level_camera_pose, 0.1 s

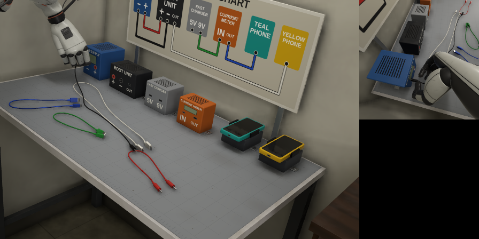R -321 600 1674, 10 80 59, 62 41 -66, 8, tips 25 46 155, 25 87 157, 9 62 105, -14 57 94, -30 55 84. Base. Camera 674, 6 44 90, 99 -14 0
R420650668510580559562541434008t500500500i500500500m500500500r500500500l500500500 B500500500

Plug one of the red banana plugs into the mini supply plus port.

R418647667510580559562541433007i500499500m500501500r500500499
